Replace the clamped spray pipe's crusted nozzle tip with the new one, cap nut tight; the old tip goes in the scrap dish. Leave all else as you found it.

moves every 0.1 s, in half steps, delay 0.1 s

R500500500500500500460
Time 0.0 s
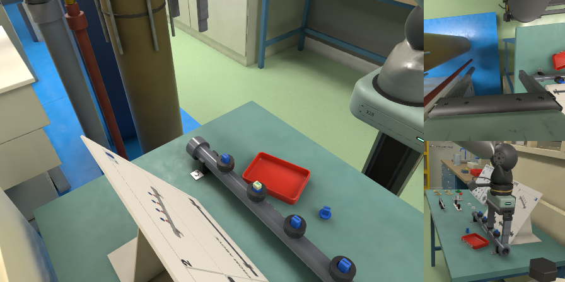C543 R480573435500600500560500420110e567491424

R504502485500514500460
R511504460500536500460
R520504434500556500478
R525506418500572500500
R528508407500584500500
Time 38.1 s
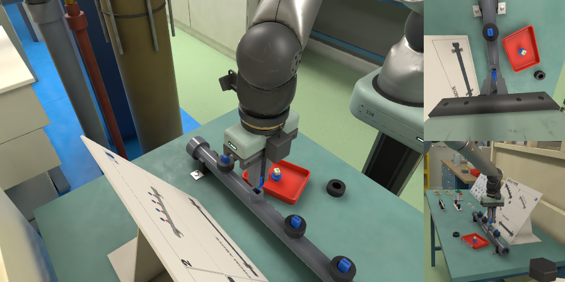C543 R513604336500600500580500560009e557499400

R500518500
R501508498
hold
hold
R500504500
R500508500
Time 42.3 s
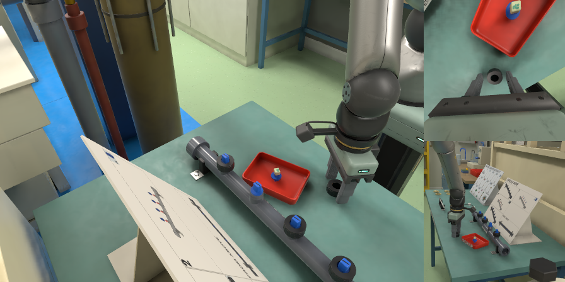C543 R555627348501600500494500600052e561495401

hold
R500500500500500500460
R500500500500500500460
R500500500500500500463
hold
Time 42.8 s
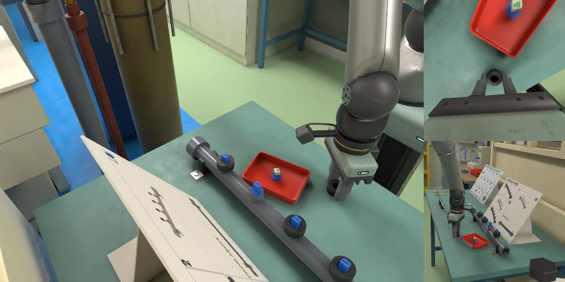C543 R555628348501600500494500600033e561495401

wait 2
R497478500499494502500
R494456498499486502500
R484444495500474500500
R463442488501464498500
R437444483501456498500
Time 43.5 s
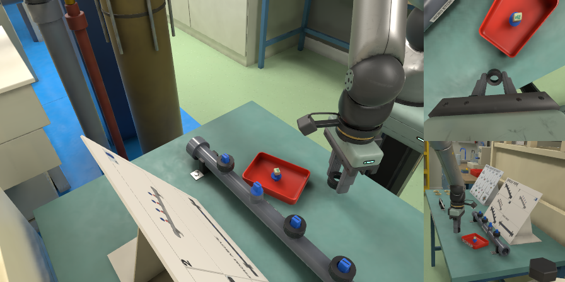C543 R554620348500600499483500599033e564492406

R418450475500448500500
R406456471500446500500
R403458471500446500500
R407460472499448502500
R416464474499452502500
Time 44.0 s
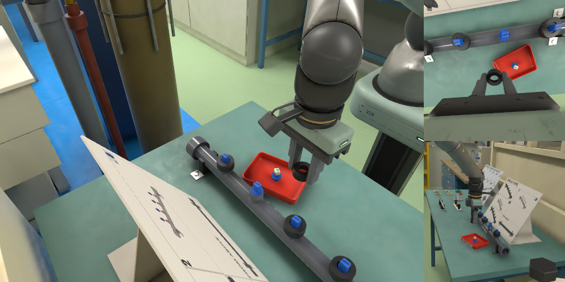C543 R531606341501600500439500579033e554499415

R428474478500458500500
R441490484500466500500
R465510490499476502500e471532497
R485522493500486503500
R494516498
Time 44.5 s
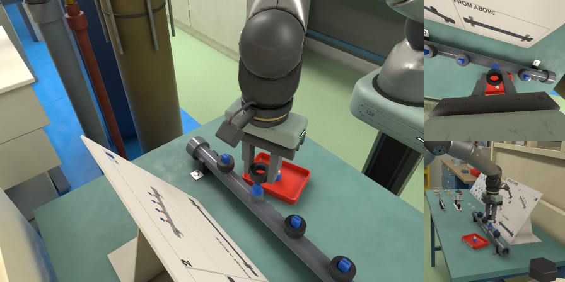C543 R514601336501600500415501553033e544509415

R500506500
hold
R500500500
hold
hold
R500512500
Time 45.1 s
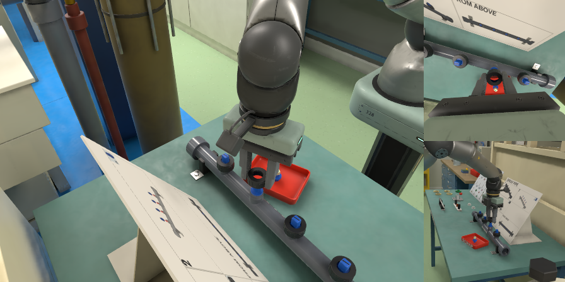C543 R513603336500600500414500551033e543510414

R500526500
R500530500
R502526501
R502520501
R500514500
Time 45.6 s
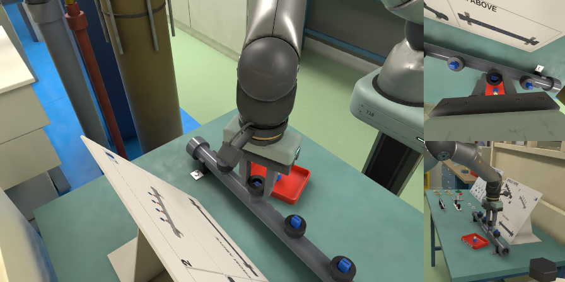C543 R513609336500600500414500551033e541513413

R500508500
hold
hold
hold
R500504500
R500508500500506500500
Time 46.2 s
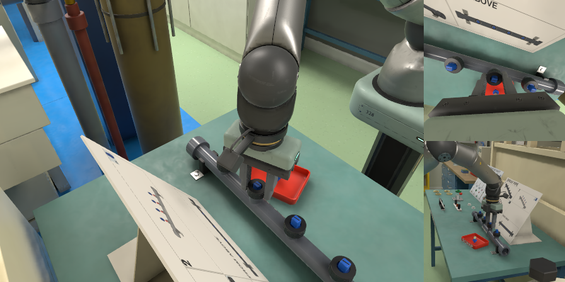C543 R513611336500600500414500551033e541513413

R500506500500546500500
R500504500500588500500
R500504500500606500500
R500504500500610500500
R500504500500610500500
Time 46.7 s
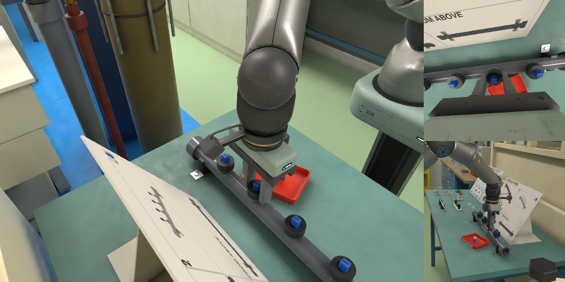C543 R513612336500600500453500588033e544509409

R500504500500610500500e520482475
R500504500500610500500
R500504500500610500500
R500504500500612500500
R500504500500612500500
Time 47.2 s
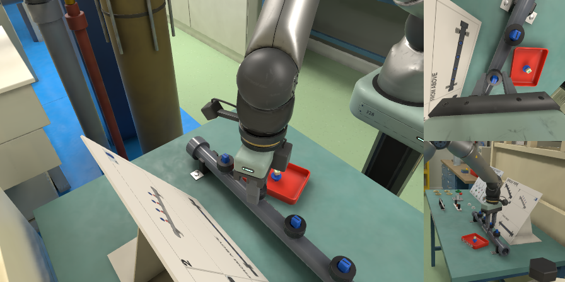C543 R513612336500600500552500585033e551503402

R499504502500610500500
R499504502500610500500
R500504500500610500500
R500504500500610500500
R500504500500610500500
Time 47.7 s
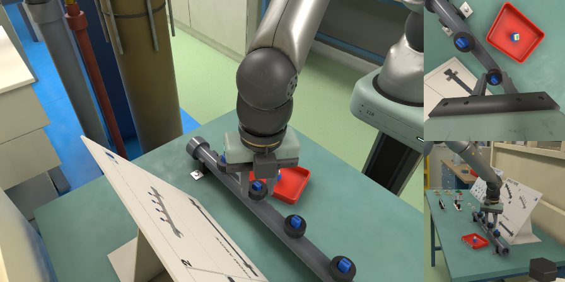C543 R513612336500600500600500498033e558499394

R500504500502610501500
R500504500500610500500
R500504500500612500500e516498477
R500504500500612500500
R500504500500610500500
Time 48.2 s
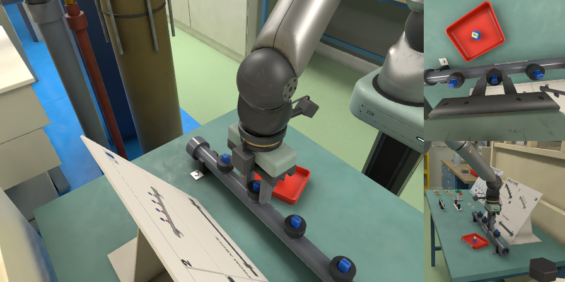C543 R513612336500600500549500413033e564498386

R500504500500610500500
R500504500500610500500
R500504500500610500500
R500504500500610500500
R500504500500612500500
